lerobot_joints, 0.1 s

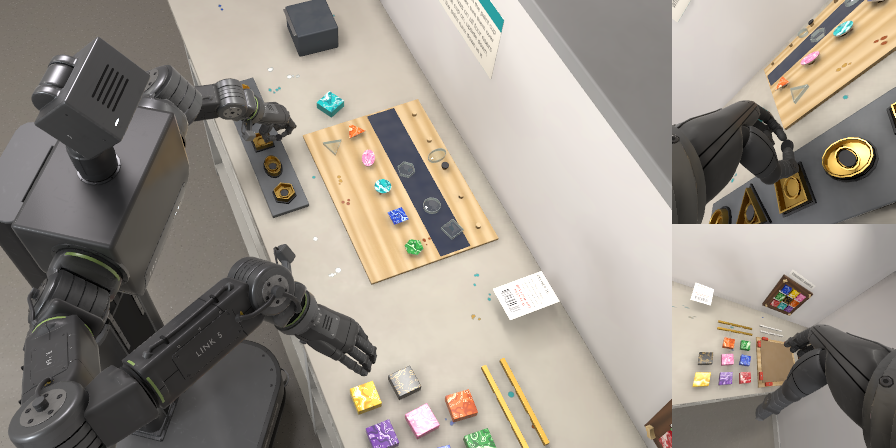R joints 144 48 -122 121 90 -68 70, 473 -165 449, 0 0 -100, 100 0 0, 81, tips 13 -10 103, 18 89 104, 3 90 105, -11 90 102, -24 88 86. L joints -55 8 44 126 30 -48 15, 165 480 52, 1 0 -100, -77 -64 0, 6, tips 15 -25 91, 15 -50 92, 6 -37 56, -8 -35 50, -18 -34 46. Torso joints 869. Base. Camera 598 -602 1531, -14 51 -85, 97 24 -2
{"right_j1.pos": 143.8, "right_j2.pos": 48.1, "right_j3.pos": -121.6, "right_j4.pos": 121.1, "right_j5.pos": 90.1, "right_j6.pos": -68.2, "right_j7.pos": 69.9, "right_grip.pos": 100, "right_thumb_x.pos": 12.6, "right_thumb_y.pos": -10.4, "right_thumb_z.pos": 103.3, "right_index_x.pos": 17.7, "right_index_y.pos": 89.0, "right_index_z.pos": 104.3, "right_middle_x.pos": 3.3, "right_middle_y.pos": 89.6, "right_middle_z.pos": 105.3, "right_ring_x.pos": -10.5, "right_ring_y.pos": 89.9, "right_ring_z.pos": 102.2, "right_little_x.pos": -23.7, "right_little_y.pos": 87.8, "right_little_z.pos": 85.8, "left_j1.pos": -54.5, "left_j2.pos": 8.3, "left_j3.pos": 44.0, "left_j4.pos": 125.7, "left_j5.pos": 29.9, "left_j6.pos": -48.3, "left_j7.pos": 15.4, "left_grip.pos": 7, "left_thumb_x.pos": 14.6, "left_thumb_y.pos": -24.8, "left_thumb_z.pos": 90.7, "left_index_x.pos": 15.4, "left_index_y.pos": -49.9, "left_index_z.pos": 92.0, "left_middle_x.pos": 5.5, "left_middle_y.pos": -36.7, "left_middle_z.pos": 55.9, "left_ring_x.pos": -8.0, "left_ring_y.pos": -34.7, "left_ring_z.pos": 50.3, "left_little_x.pos": -18.0, "left_little_y.pos": -33.7, "left_little_z.pos": 45.7, "t1.pos": 869.2, "forward.pos": 0.0, "left.pos": 0.0, "turn_left.pos": 0.0}

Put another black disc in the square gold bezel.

{"right_j1.pos": 143.8, "right_j2.pos": 48.0, "right_j3.pos": -121.5, "right_j4.pos": 121.0, "right_j5.pos": 90.2, "right_j6.pos": -68.3, "right_j7.pos": 69.9, "right_grip.pos": 100, "right_thumb_x.pos": 12.5, "right_thumb_y.pos": -10.3, "right_thumb_z.pos": 103.3, "right_index_x.pos": 17.8, "right_index_y.pos": 89.0, "right_index_z.pos": 104.3, "right_middle_x.pos": 3.3, "right_middle_y.pos": 89.6, "right_middle_z.pos": 105.3, "right_ring_x.pos": -10.6, "right_ring_y.pos": 89.9, "right_ring_z.pos": 102.2, "right_little_x.pos": -23.7, "right_little_y.pos": 87.8, "right_little_z.pos": 85.8, "left_j1.pos": -59.0, "left_j2.pos": 5.4, "left_j3.pos": 45.9, "left_j4.pos": 124.7, "left_j5.pos": 34.0, "left_j6.pos": -43.5, "left_j7.pos": 11.8, "left_grip.pos": 0, "left_thumb_x.pos": 14.8, "left_thumb_y.pos": -28.7, "left_thumb_z.pos": 88.8, "left_index_x.pos": 16.1, "left_index_y.pos": -45.4, "left_index_z.pos": 89.9, "left_middle_x.pos": 5.5, "left_middle_y.pos": -36.7, "left_middle_z.pos": 56.4, "left_ring_x.pos": -8.0, "left_ring_y.pos": -34.8, "left_ring_z.pos": 50.2, "left_little_x.pos": -17.8, "left_little_y.pos": -33.7, "left_little_z.pos": 45.6, "t1.pos": 868.9, "forward.pos": -0.1, "left.pos": 0.0, "turn_left.pos": 0.0}
